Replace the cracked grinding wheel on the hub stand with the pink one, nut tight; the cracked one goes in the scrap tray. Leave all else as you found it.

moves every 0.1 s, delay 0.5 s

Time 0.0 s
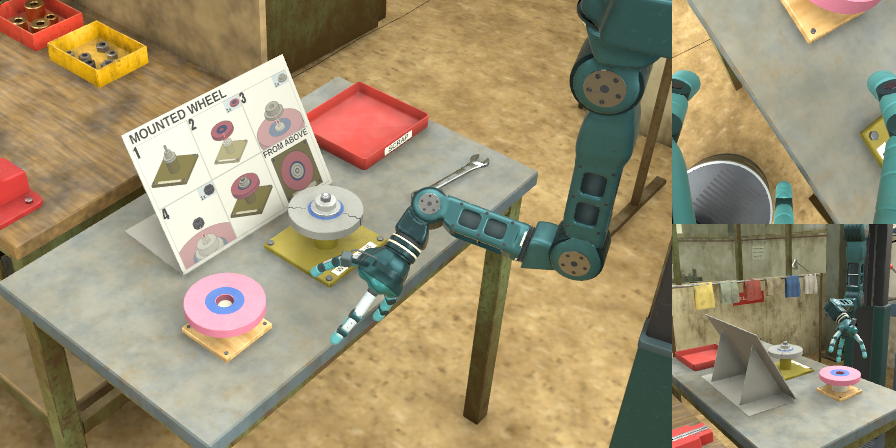C540 R506831580441581502518510598148t500416653i573542653m427542653e604786570

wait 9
R500497500499501501500
R500485500494507503500t500506500i495497500m505497500
R500470500488513506500t500512500i490494500m510494500
R497454501483520510500i490494500m510494500
R493444501479525512500t500509500i491495500m509495500
R488439501478526513500t500506500i491495500m509495500
R484439501478526513500t500505500i491495500m509495500
R484445501480524512500t500505500i491495500m509495500
R486453501483520511500t500507500i491495500m509495500
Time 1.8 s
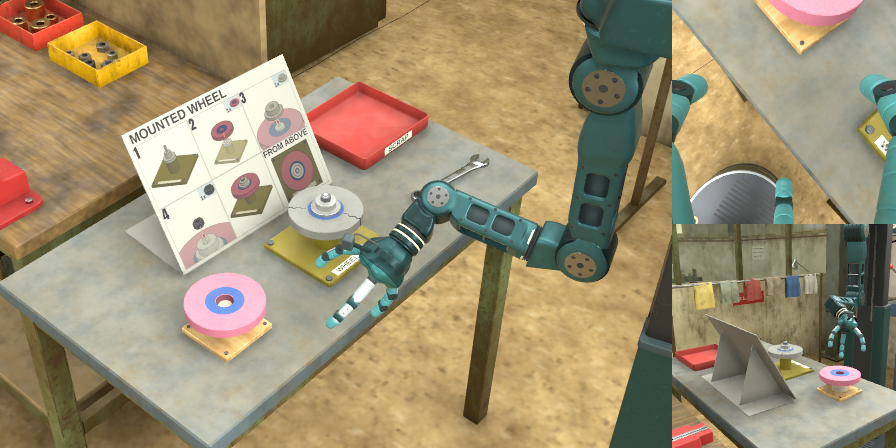C540 R505819580435576501533527591131t500426653i564537653m436537653e608786568

R491471501490512507500t500508500i490495500m510495500
R496489500496505503500t500508500i490494500m510494500
Rt500508500i490494500m510494500
R500501500500500501500t500508500i490494495m510494495
Rt500508500i490494490m510494490
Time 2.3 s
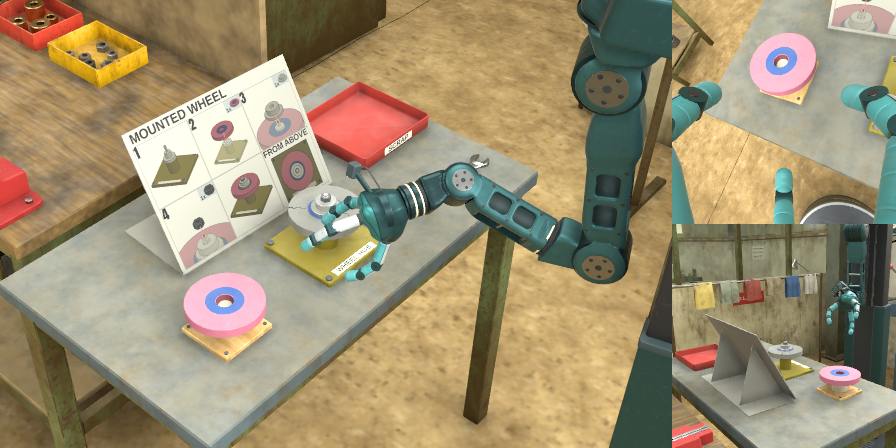C540 R498790580423563506556564553106t500435653i551530653m449530653e612785568

R500500500t500508500i490494486m510494486
Rt500511495i490494488m510494488
Rt500512491i492495493m508495493
Rt500512488i497498497m503498497
Rt500512488i498499499m502499499
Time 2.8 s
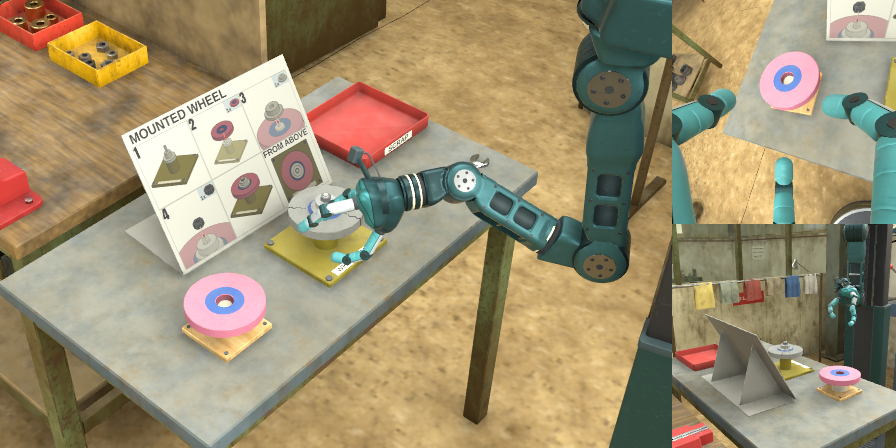C540 R497787581421561507556567548069t500449653i534519646m466519646e612785568

Rt500510492i498499499m502499499
Rt500506500i494496497m506496497
Rt500493506i499500500m501500500
Rt500496501
Rt500501496i502501501m498501501
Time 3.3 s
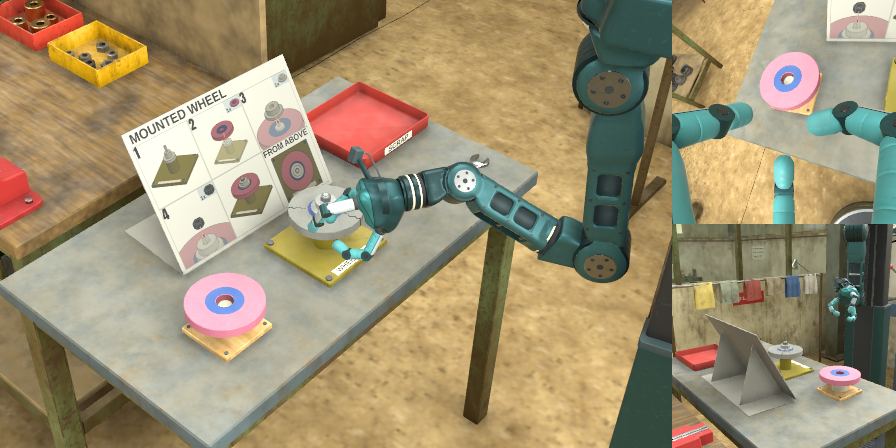C540 R497787581421561507556567548045t500466641i525515637m475515637e612785568

Rt500506495
B503500496
Rt500503499i499499500m501499500 B510500486
Ri500500501m500500501 B520499471
R498501502i500500501m500500501 B531499457
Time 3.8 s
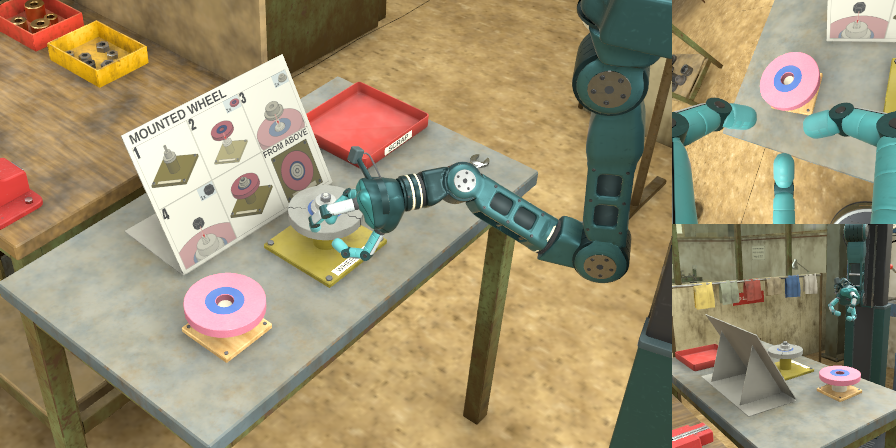C540 R497787581421561507556567548041t500467639i524514636m476514636e612785568

Ri501500500m499500500 B540498446
R497502504 B546497436
B551497428
B554496426
B555496424
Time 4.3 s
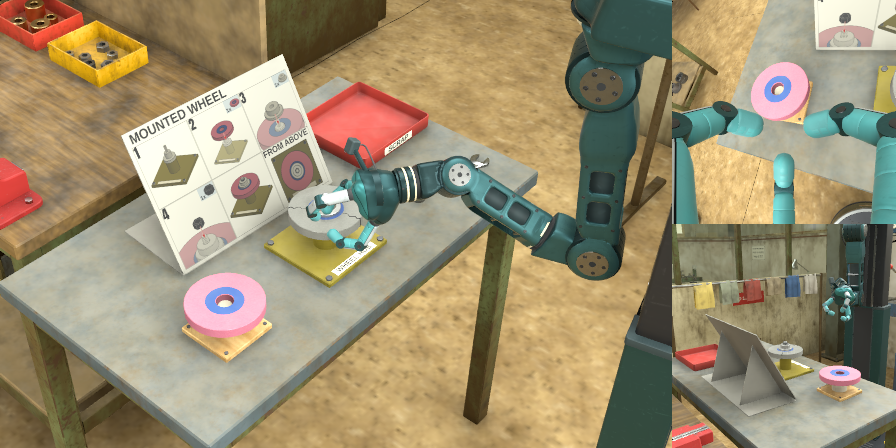C540 R493786593421560513559567544038t500473637i523514637m477514637e606785572

B553496426
B549497432
B544497440
B537498450
B528499463
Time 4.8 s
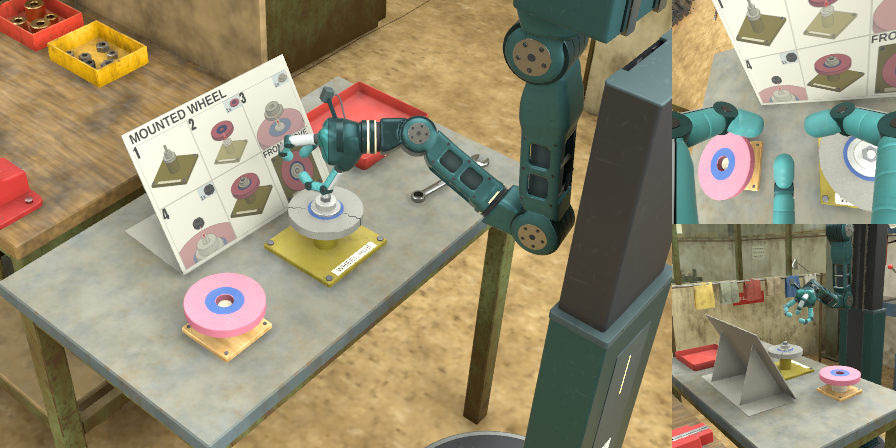C540 R482787640428561533569567527038t500473637i524514636m476514636e587785590

B517499477
R501499497 B507499489
R500499496
hold
hold
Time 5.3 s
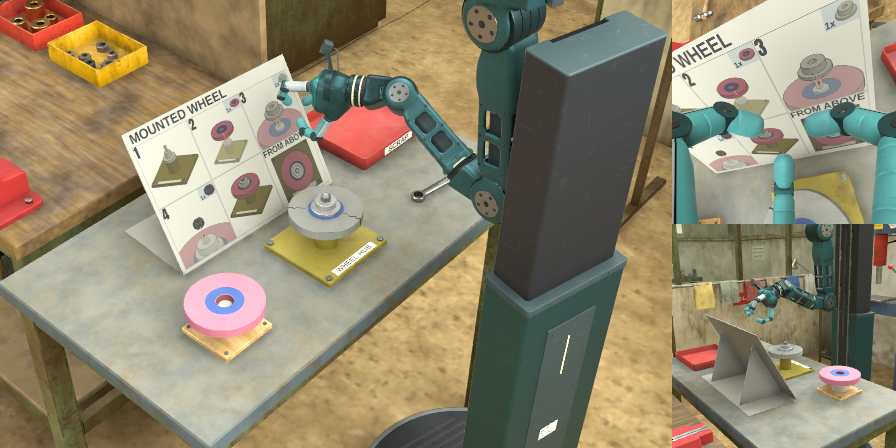C540 R482787679436561547573567512038t500473637i524514636m476514636e575785608

R500500501
hold
hold
hold
hold
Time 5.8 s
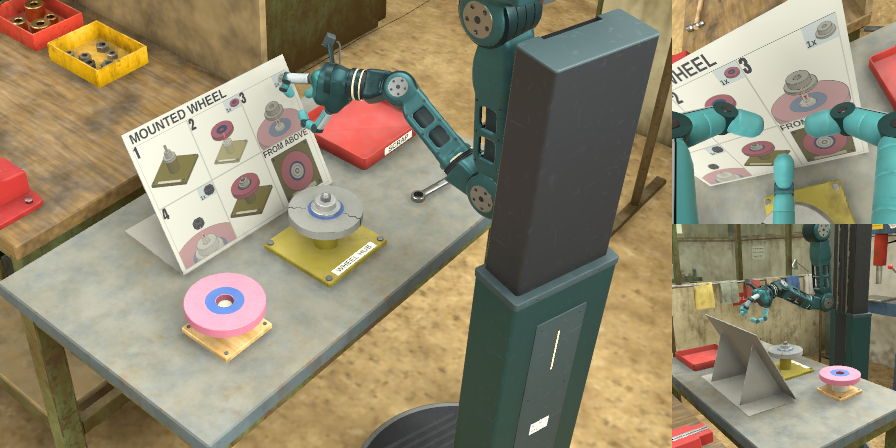C540 R483787681437561548573567511038t500473637i524514636m476514636e574785609

R503504488496499493500 B500500500
R507509476490498486500
R510513465486497480500
R513516457483496476500
R516518452482497475500
